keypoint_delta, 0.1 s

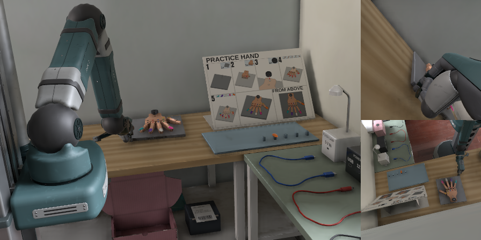R -221 577 1494, 18 88 44, -3 -44 90, 0, tips 21 44 80, 17 51 125, 6 43 75. Base. Camera 591, -2 32 95, 100 6 0

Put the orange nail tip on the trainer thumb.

R502498493501500502501500502t501500500i497518503m500500500 B500500500
